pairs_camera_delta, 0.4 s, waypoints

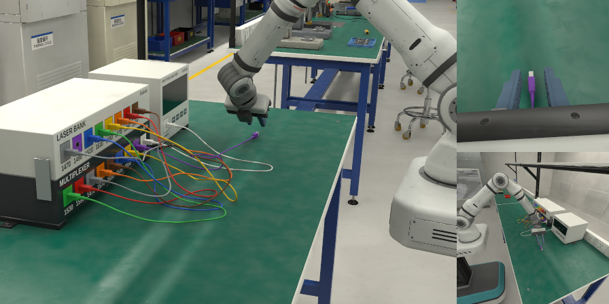R 77 -86 1735, 27 41 87, 93 13 -35, 28. Base. Camera 521, 3 -95 -32

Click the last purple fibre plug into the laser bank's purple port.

position x=+2 y=+21 z=+24 rotation rx=-0.1 ry=+0.5 rz=+0.2 | base forward=+0 left=+0 turn_left=+0.0
